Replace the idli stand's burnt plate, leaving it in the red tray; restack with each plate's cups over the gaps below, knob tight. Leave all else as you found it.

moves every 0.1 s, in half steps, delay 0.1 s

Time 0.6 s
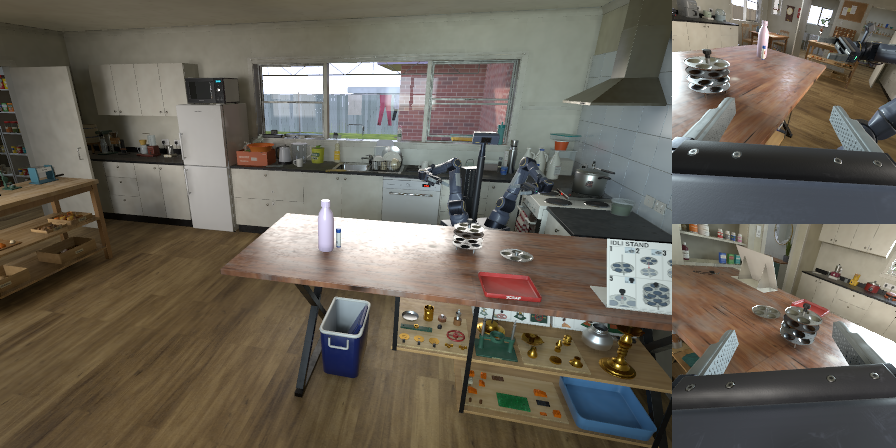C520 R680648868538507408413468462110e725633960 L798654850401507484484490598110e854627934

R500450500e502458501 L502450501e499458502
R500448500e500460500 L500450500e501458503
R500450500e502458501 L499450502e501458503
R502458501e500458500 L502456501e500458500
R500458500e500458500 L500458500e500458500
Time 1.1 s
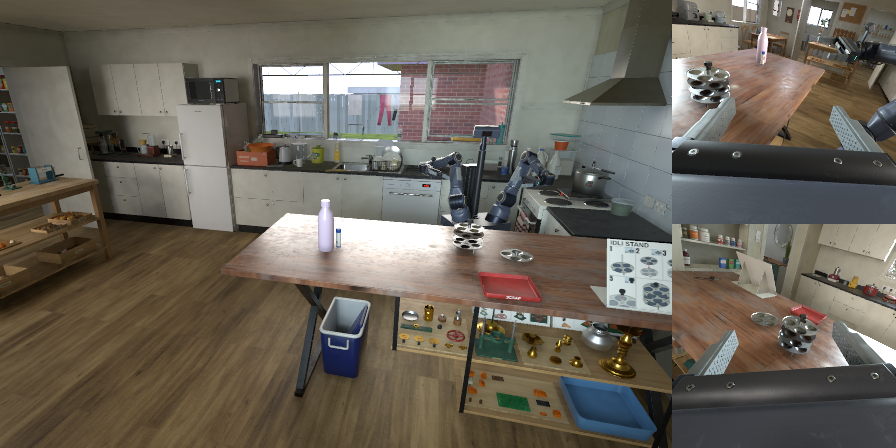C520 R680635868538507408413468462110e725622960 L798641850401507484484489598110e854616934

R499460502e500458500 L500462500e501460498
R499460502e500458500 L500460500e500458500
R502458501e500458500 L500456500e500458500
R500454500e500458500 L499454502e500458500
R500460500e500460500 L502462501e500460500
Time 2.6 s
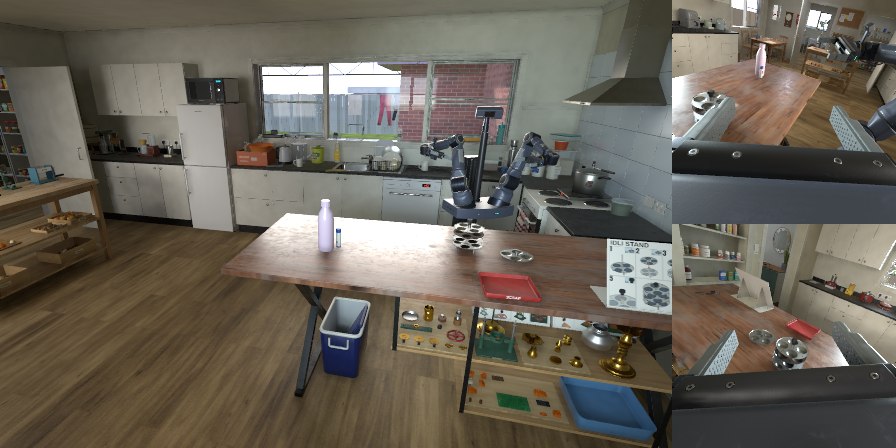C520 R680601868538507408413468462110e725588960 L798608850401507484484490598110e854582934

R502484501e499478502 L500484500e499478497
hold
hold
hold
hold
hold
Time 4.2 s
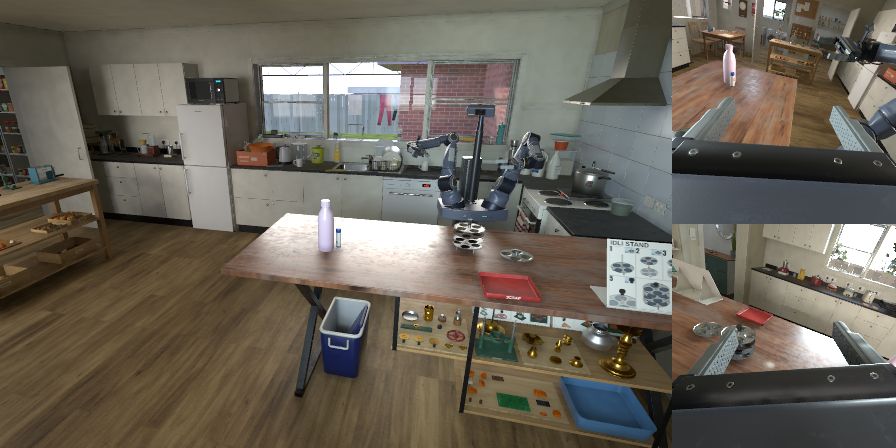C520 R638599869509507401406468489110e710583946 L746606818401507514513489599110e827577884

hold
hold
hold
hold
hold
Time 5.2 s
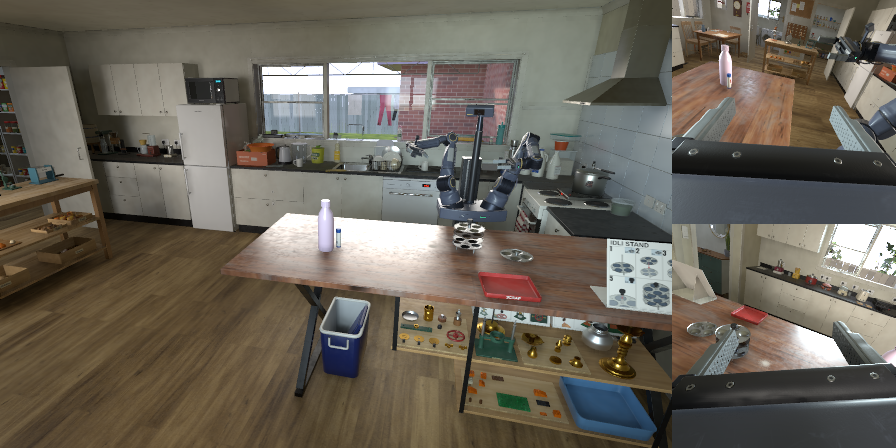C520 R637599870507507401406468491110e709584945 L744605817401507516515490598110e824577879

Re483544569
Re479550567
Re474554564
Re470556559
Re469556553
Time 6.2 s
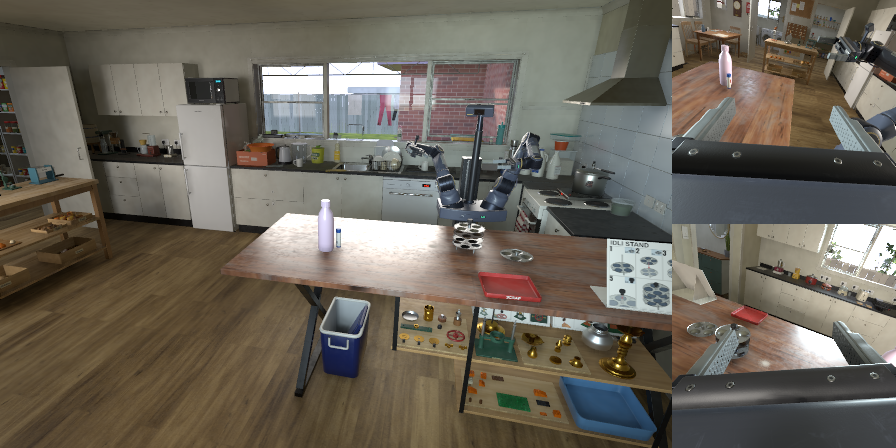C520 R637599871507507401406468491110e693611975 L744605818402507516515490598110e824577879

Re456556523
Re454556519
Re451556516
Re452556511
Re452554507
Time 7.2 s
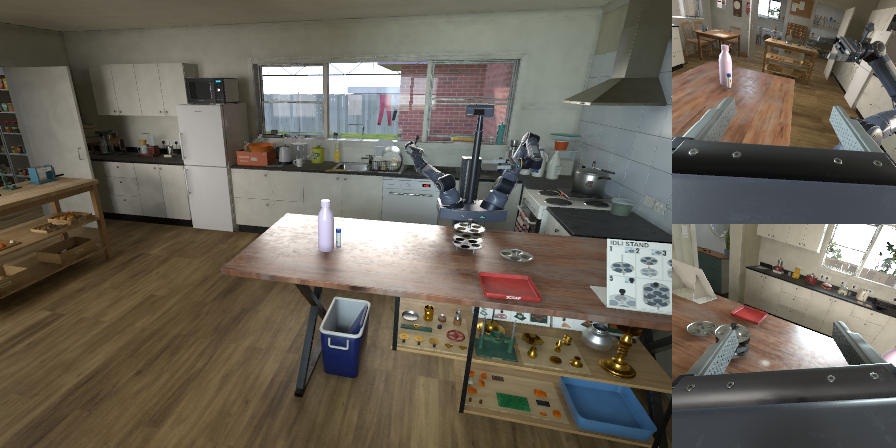C520 R637599870507508401406468491110e668640982 L744605818402507516515490598110e824577879

R528530445519500507460
R541544422527498509470
R549554406534498509500
R551558402536498510500
R551558405534498509500e495390434
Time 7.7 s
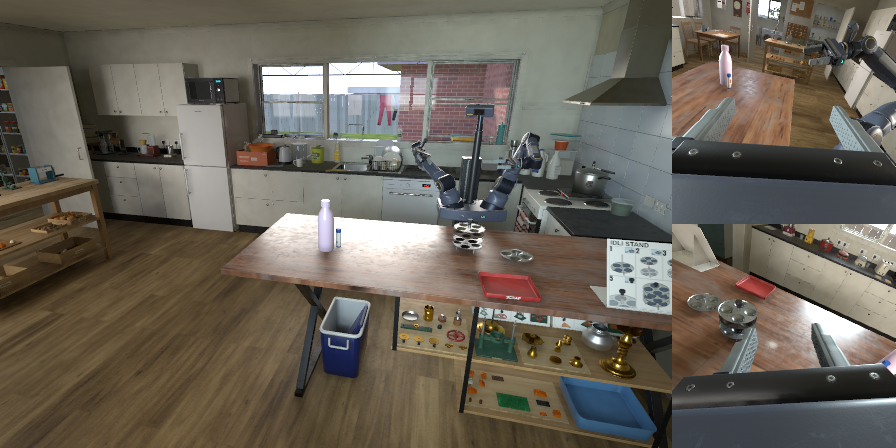C520 R646610851507531405408466482060e666625976 L744605818401507516515490598110e824577879

R551558405534498509500e492390419
R550556404534496509500e497388403
R550556404536496510500e501392384
R550556404536496510500e504402370
R551556405534496509500e506414360
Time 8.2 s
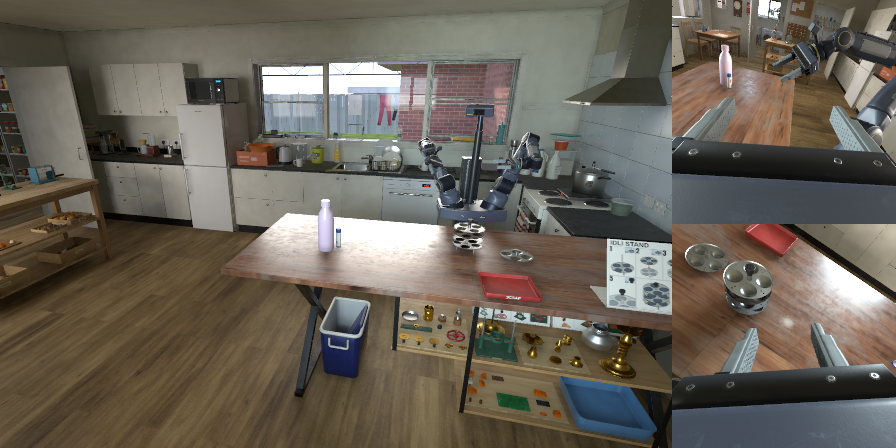C520 R659626825506561421412467467060e665595952 L744605817401507516515490598110e824577879

R550556407535496507500e507430353
R549554408535496507500
R550554407535494507500
R549552408534494506500
R552552408534494506500
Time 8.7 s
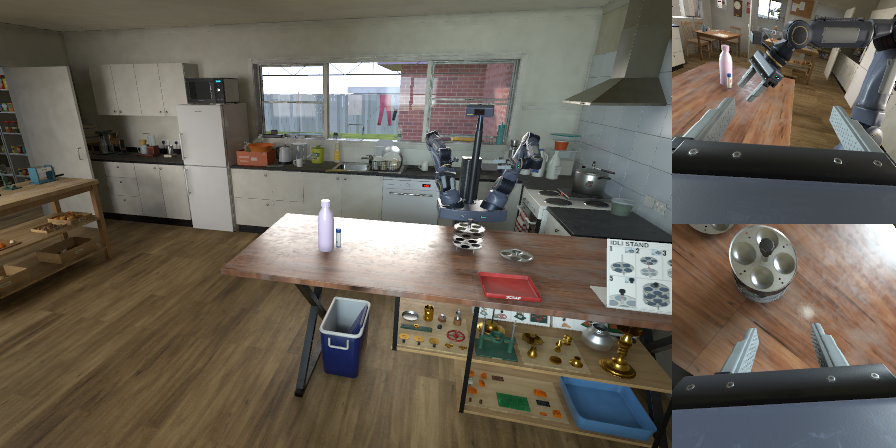C520 R673641798504585447415475453060e667577911 L744605817401507516515489598110e824577879

R551550409534494506500
R549550413534494506500
R550552411534494506500e558546342
R549550413534494506500e559564349
R545546415532494505500e554586353
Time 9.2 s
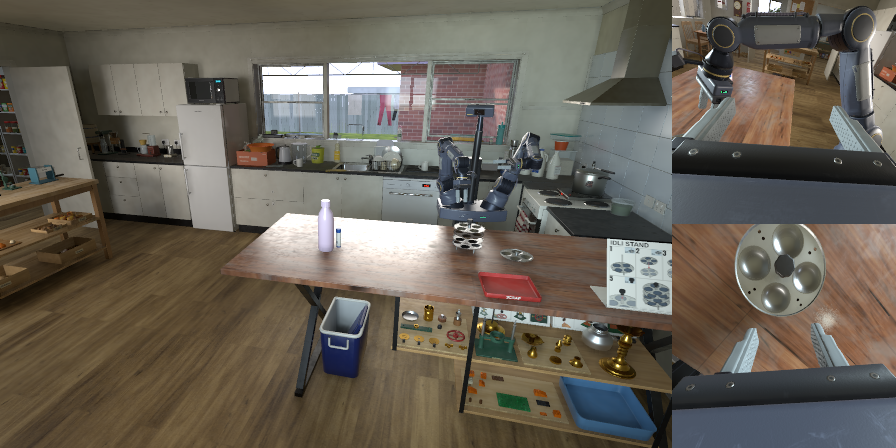C520 R686656773502598478419488442060e678582867 L744606817401507516515489598110e824577879

R536544426528494503500
R534544439525494501500
R522542459515496502500
R510540483
R501522498
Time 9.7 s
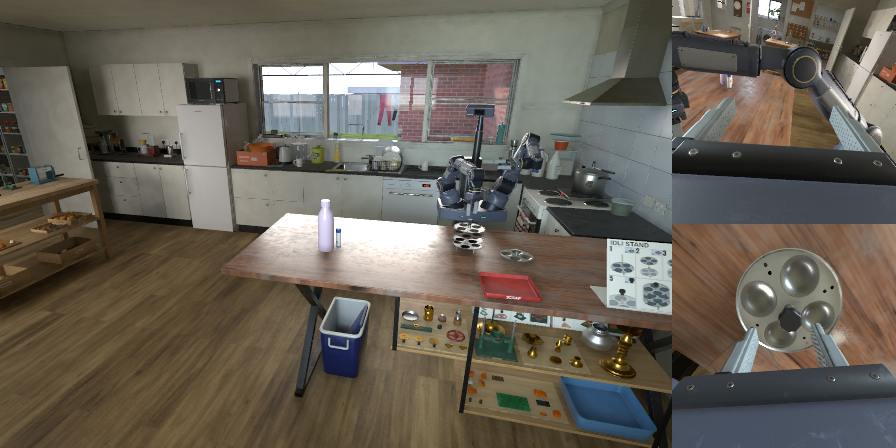C520 R695668757500600501422500437060e690607836 L744606817401507516515489598110e824577880

R499508502498502499500
hold
R499498502500500500500
hold
R499498502500500500486
R497506501
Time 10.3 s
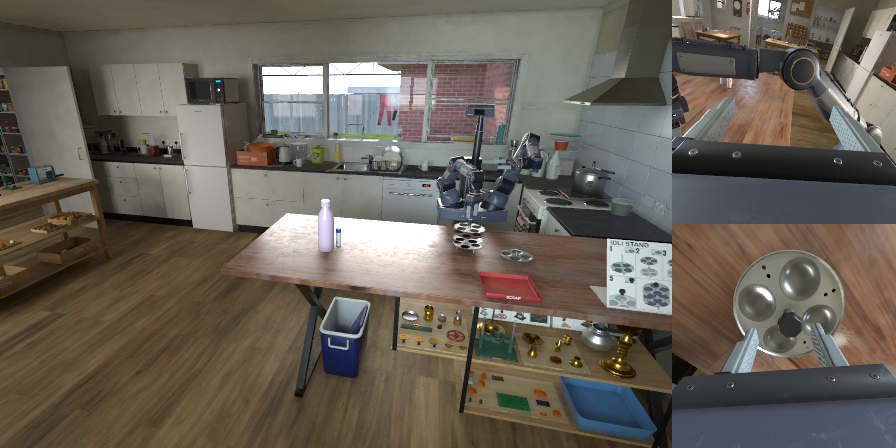C520 R695670756500600500422500438060e691608835 L744605817401507516515489598110e824577879

R493516500
R491526499
R493534500
R496532502
R499524502
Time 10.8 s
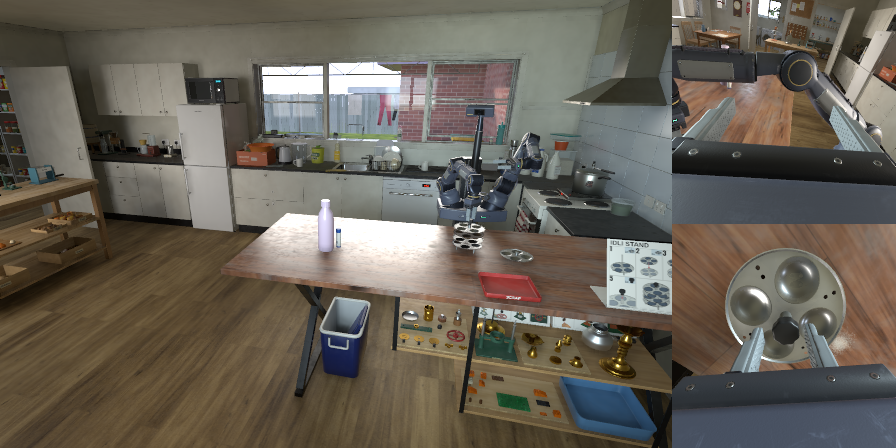C520 R693676756500600501422500438046e690610834 L744605817401507516515489598110e824577879

R499514502
R499506502
hold
R501498503500500500460
R501498503500500500460
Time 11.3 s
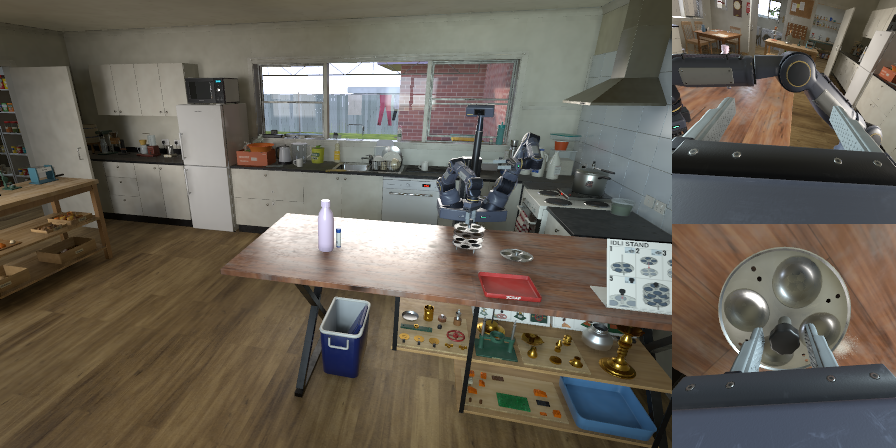C520 R693680756500600500422500438046e690610833 L744605817401507516515489598110e824577879

R501498503500500500460
R498498503500500500460
R501500503498500499490
R500500504498500499490
R500500504500500500490
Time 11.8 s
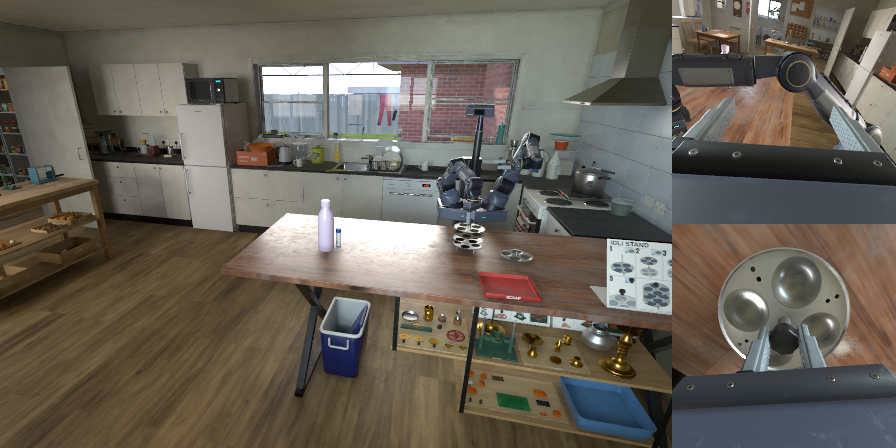C520 R693680756500600500422500438030e689610833 L744605817401507516515489598110e824577879

hold
hold
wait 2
R500502504500470500500
R500504504500438500500
R498504503500412500500
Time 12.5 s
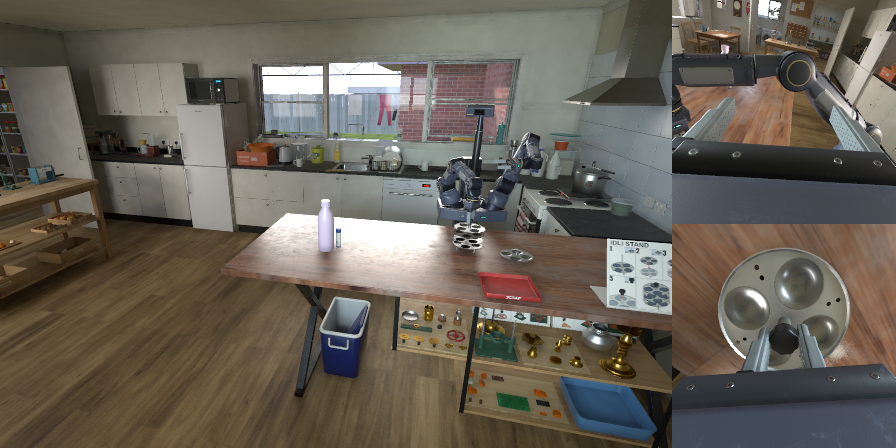C520 R693680756500600500432500427030e689610834 L744605817401507516515490598110e824577880

R498504503500396500500
R498504503500386500500
R498504503500388500500
R498504503500386500500
R498504503500386500500
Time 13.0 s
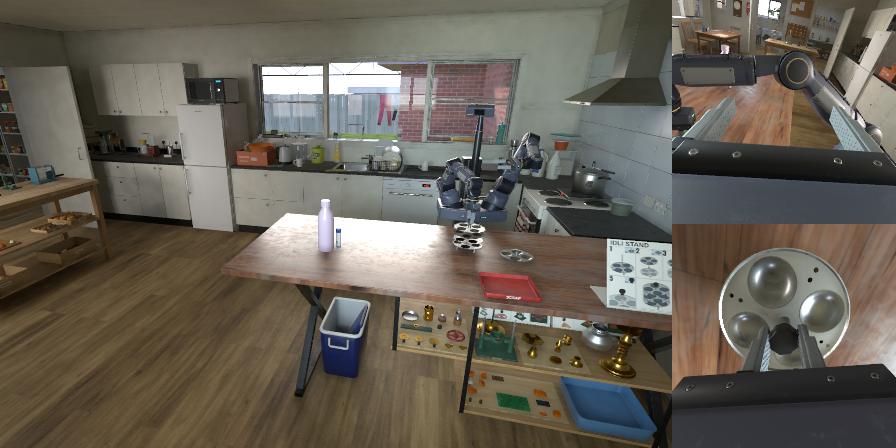C520 R693680756500600500523500403030e686611833 L744605817401507516515490598110e824577879

R498504503500386500500
R499504502500386500500
R499504502500388500500
R499504502500386500500e479514497
R499504502500388500500
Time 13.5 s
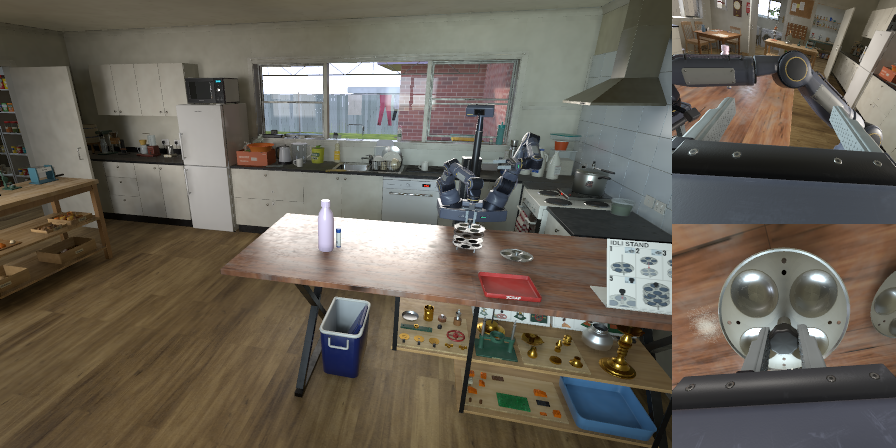C520 R693680756500600500596500471030e683613833 L744605817401507516515490598110e824577879

R498504503500386500500
R499504502500384500500
R499504502500386500500
R499502502500386500500
R499502502500386500500
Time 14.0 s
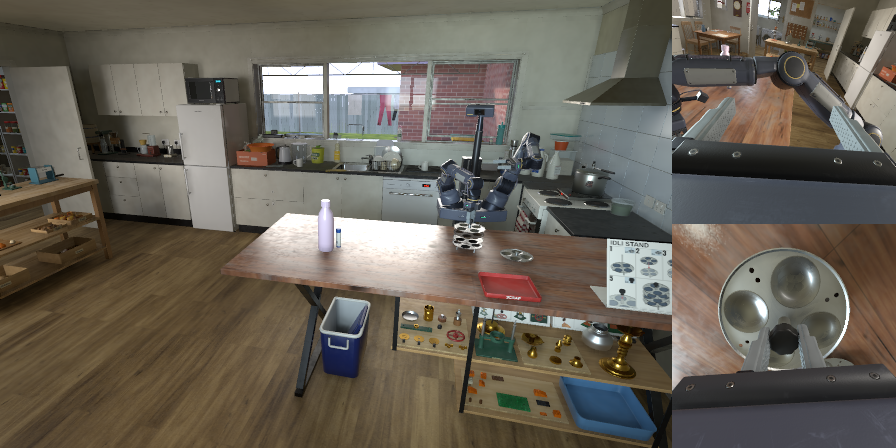C520 R693680756500600500572500570030e678615833 L744605817401507516515490598110e824577879

R499502502500388500500
R499502502500386500500
R499502502500384500500
R498502503500386500500
R498502503500388500500
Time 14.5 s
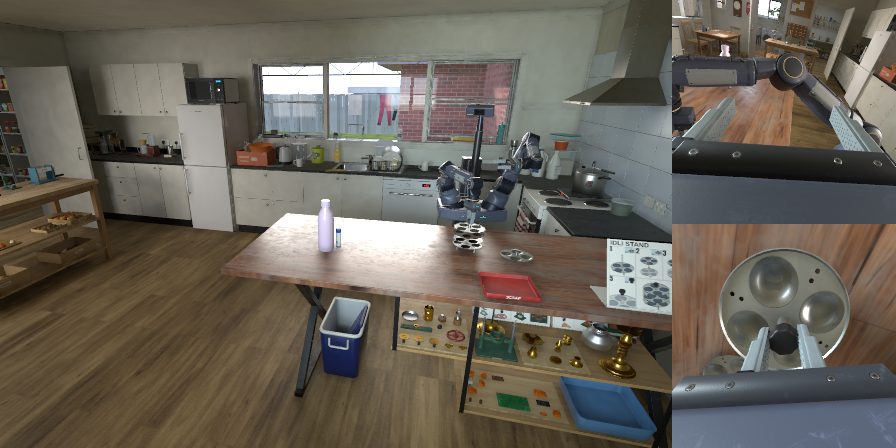C520 R693680756500600500475500597030e676616832 L744605817401507516515489598110e824577879

R498502503500388500500
R499502502500386500500
R499502502500392500510e490518494
R498502503500432500509
R498502503500476500500
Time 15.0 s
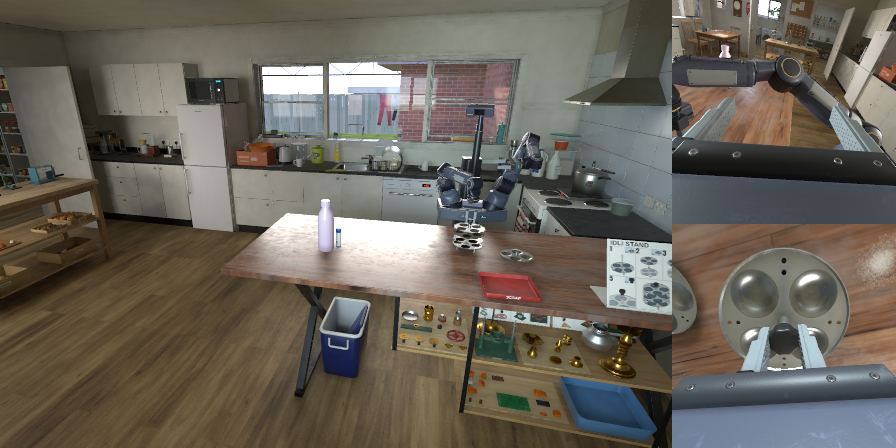C520 R693679756500600500405500532030e673619832 L744605817401507516515489598110e824577879

hold
hold
R501498503500500500500
R501498503500508500500
R499498502500546500500
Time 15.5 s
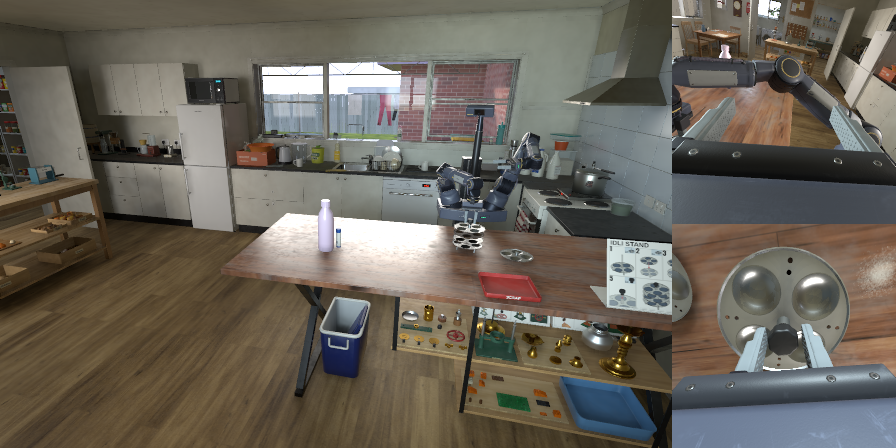C520 R693680756500600500404500529039e673619832 L744605817401507516515490598110e824577879

R499498502500588500500
R501498503500608500500
R501498503500612500500
R499498502500614500500
R499498502500612500500
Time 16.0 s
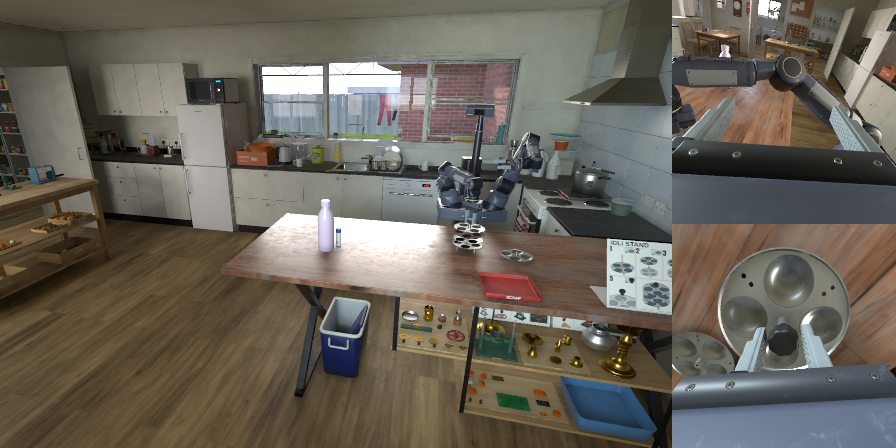C520 R693680756500600500460500592039e675617832 L744605817401507516515490598110e824577879

R501498503500612500500
R501498503500614500500e507498500
R501498503500612500500
R498498503500610500500
R501498503500610500500
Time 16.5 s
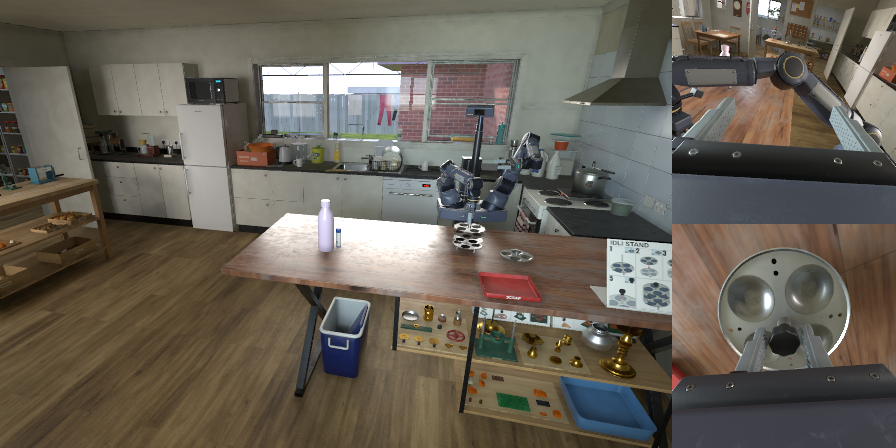C520 R693680756500600500560500580039e677615833 L744605817402507516515489598110e824577879

R501498503500610500500
R499498502500614500500
R499498502500612500500
R498498503500610500500
R500498504500614500500
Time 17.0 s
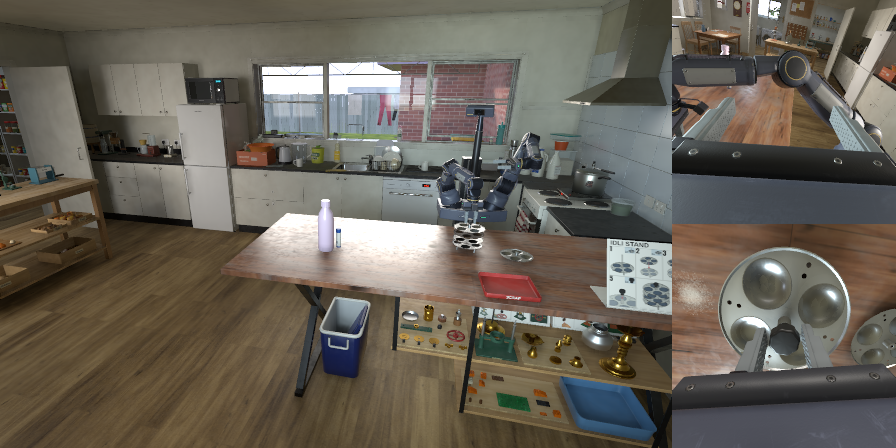C520 R693680756500600500599500488039e681613833 L744605817401507516515489598110e824577879

R501498503500614500500
R501498503500614500500e508500498
R501498503498614499500
R498500503500614500500
R499498502500612500500
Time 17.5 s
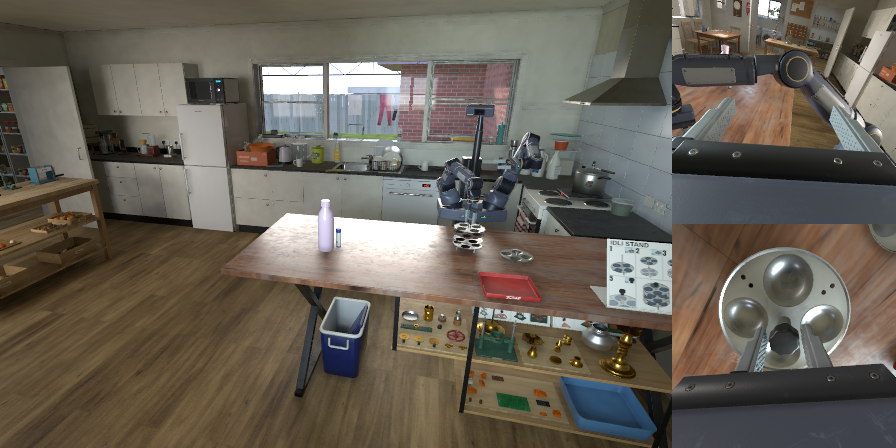C520 R693680756500600500537500407039e684611833 L744605817402507516515489598110e824577879

R499498502500612500500
R501498503498612499500
R501498503500610500500
R499498502500610500500
R499498502500604500461
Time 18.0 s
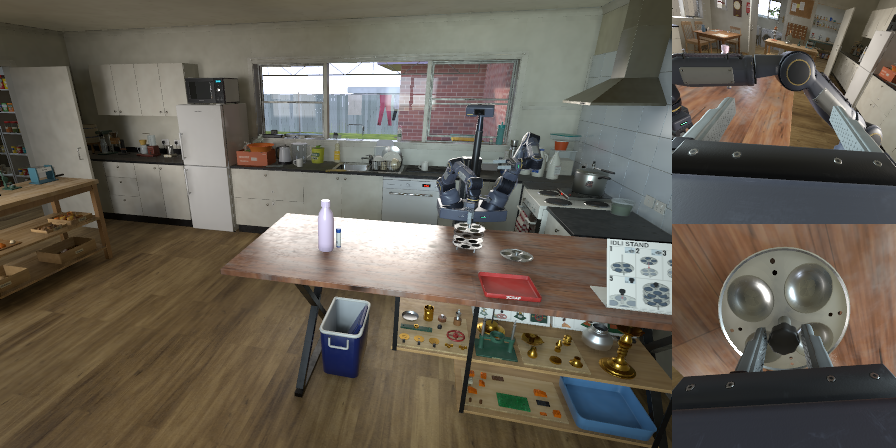C520 R693679756500600500438500421039e688610833 L744605817401507516515489598110e824577879

R500500504500566500500
R501500503500524500500
hold
hold
R498498503
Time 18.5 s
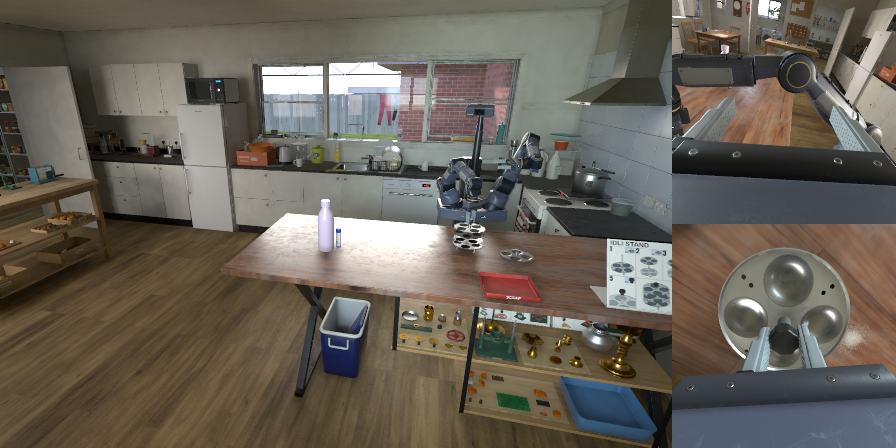C520 R693680756500600500412500452030e691610833 L744605817401507516515490598110e824577879

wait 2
R498498503500452500500
R498498503500406500500
R498498503500388500500
R498498503500388500500
R498500503500386500500e478508498
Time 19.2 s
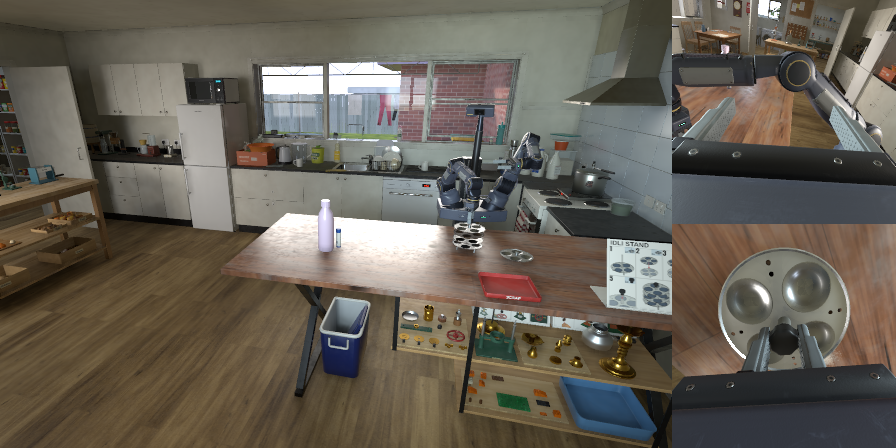C520 R693680756500600500450500413030e689610833 L744605817401507516515489598110e824577879

R498500503500388500500
R499500502498388499500
R499500502500386500500
R499500502500388500500
R499500502500386500500
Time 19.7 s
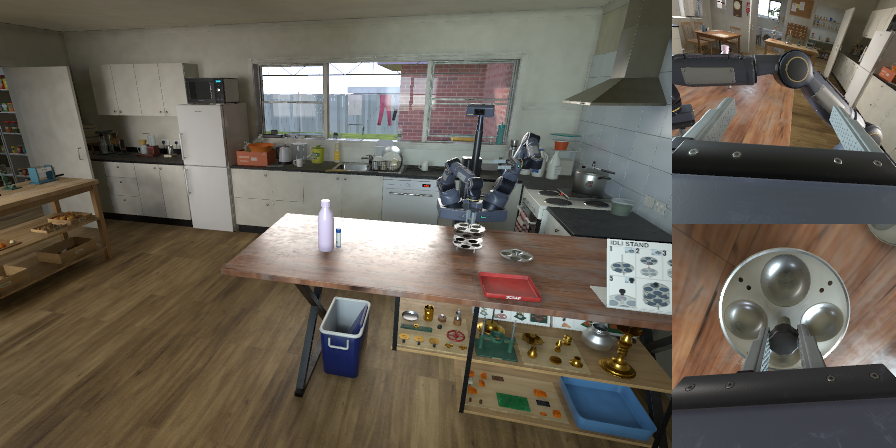C520 R693680756500600500551500414030e684612833 L744605817401507516515489598110e824577879

R499500502500388500500
R499500502500388500500
R499500502500388500500
R499500502500386500500
R499500502500388500500
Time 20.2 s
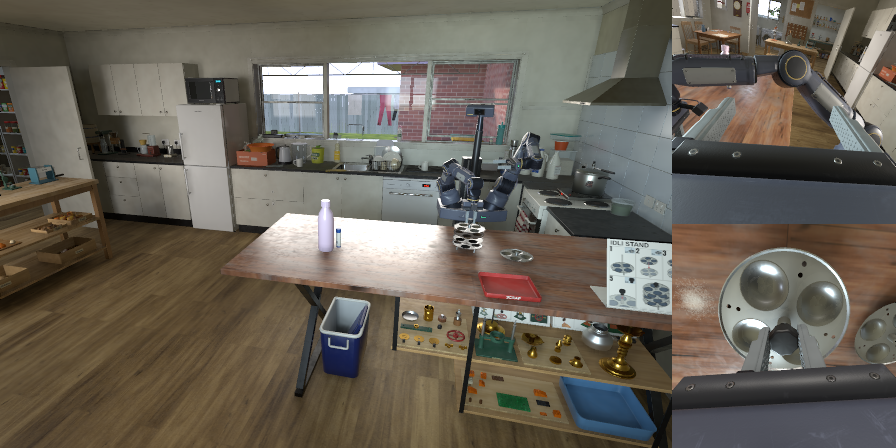C520 R693680756500600500600500503030e681613833 L744605817401507516515490598110e824577879

R499500502500386500500
R501502503500388500500e484516495
R501502503500390500500
R501502503500388500500
R501502503500388500500
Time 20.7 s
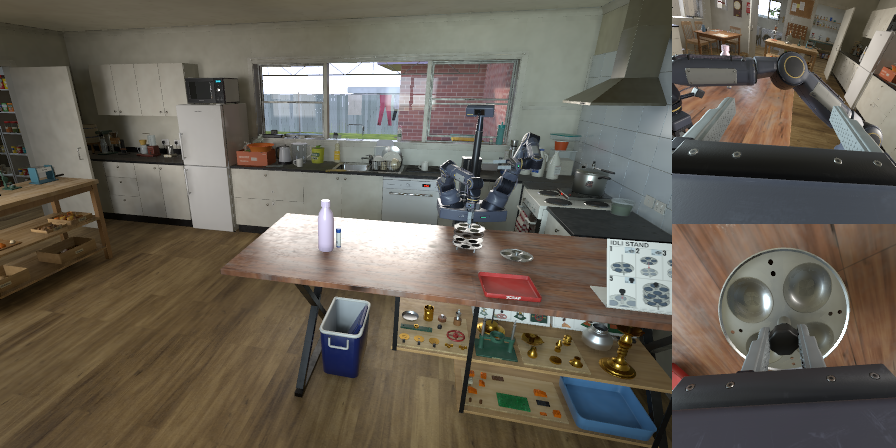C520 R693680756500600500546500589030e677615833 L744606817401507516515489598110e824577879

R501502503500386500500
R501502503500388500500
R501502503500386500500
R501502503500386500500
R501502503500388500500
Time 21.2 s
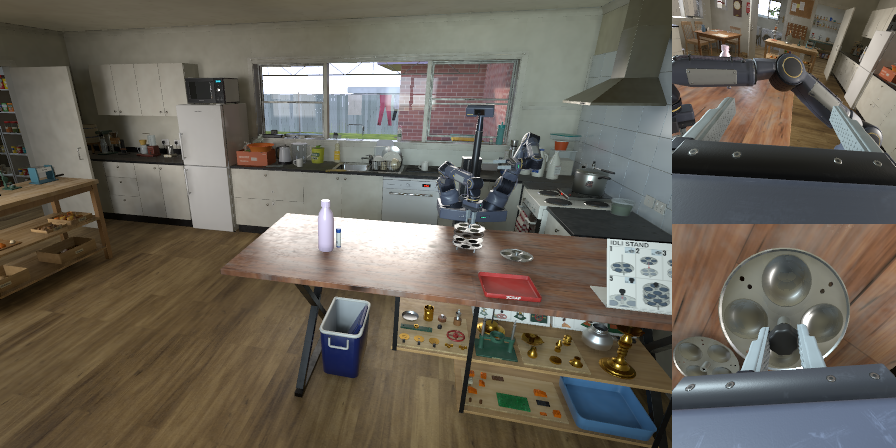C520 R693679756500600500446500584030e674617832 L744605817401507516515490598110e824577879

R500502504500394500510
R500502504500434500509
R500502504500476500500
hold
R501502503
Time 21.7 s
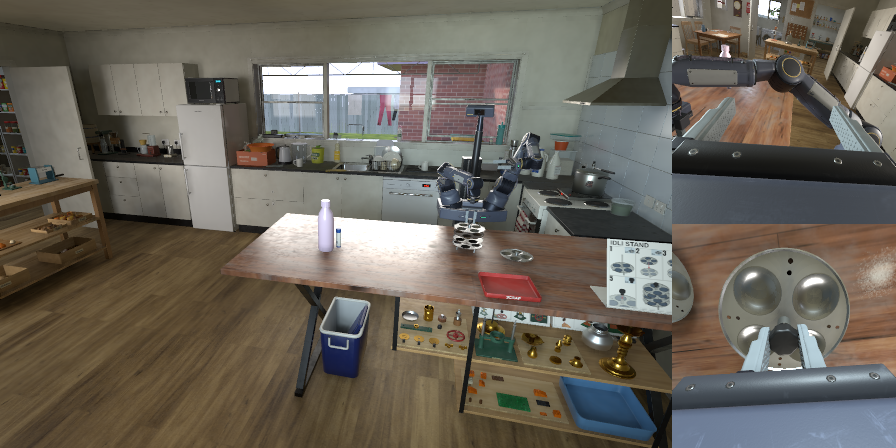C520 R693680756500600500404500528033e673619832 L744605817401507516515489598110e824577879

hold
R501498503500508500500
R499498502500548500500e502504497
R499498502500590500500
R501498503500608500500
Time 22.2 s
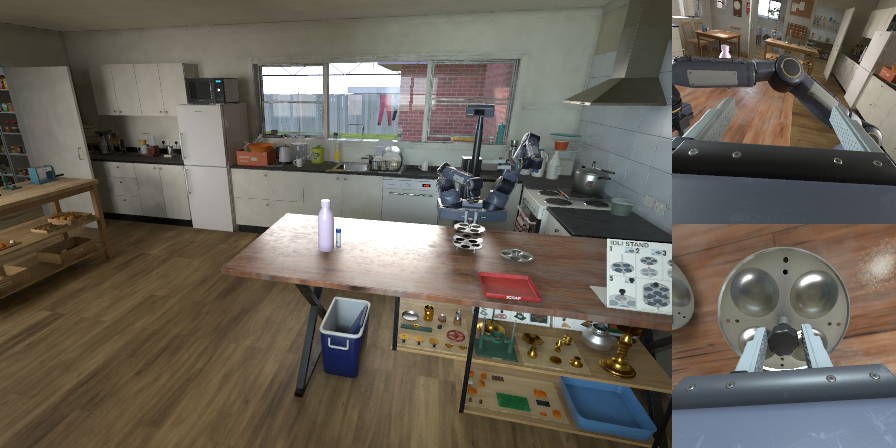C520 R693680756500600500409500542039e673619832 L744605817401507516515490598110e824577880

R501496503500612500500
R501498503500614500500
R499498502500614500500
R501498503500610500500
R501496503500614500500
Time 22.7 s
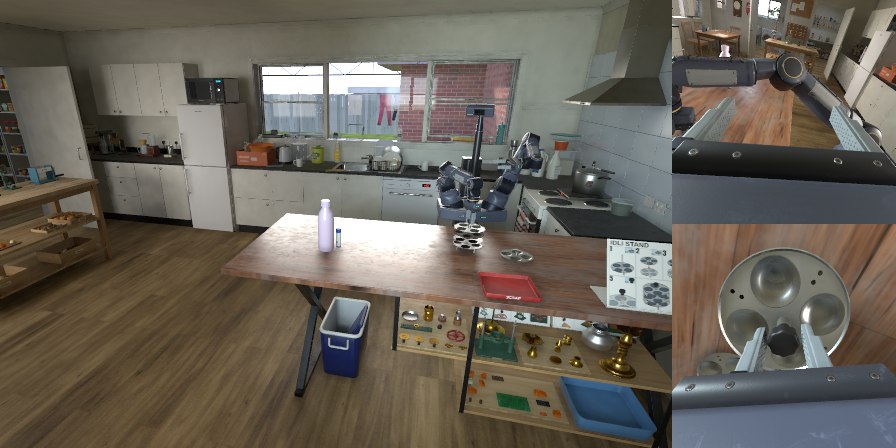C520 R693680756500600500490500599039e676617832 L744605817401507516515489598110e824577879

R500498504500614500500e507496500
R499498502500614500500
R499498502500614500500
R501498503500612500500
R500498504500614500500
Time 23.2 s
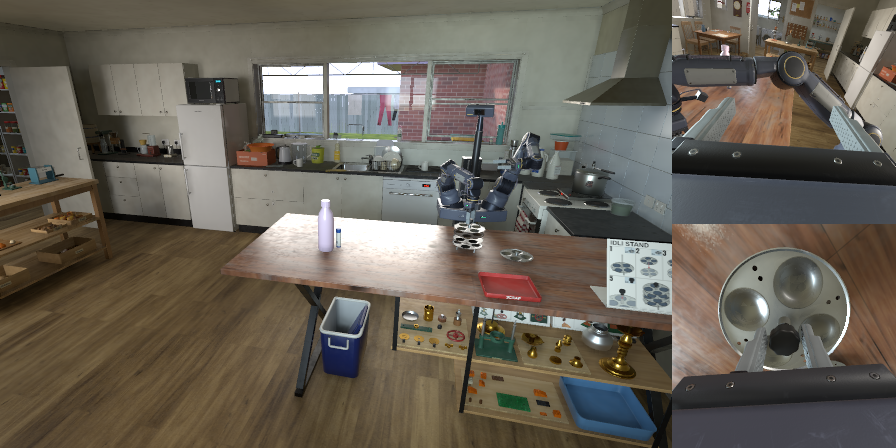C520 R693680756500600500581500558039e679614833 L744605817401507516515489598110e824577879

R501498503500614500500
R499498502500614500500
R499498502500614500500
R501498503500612500500
R501498503500612500500e506500501
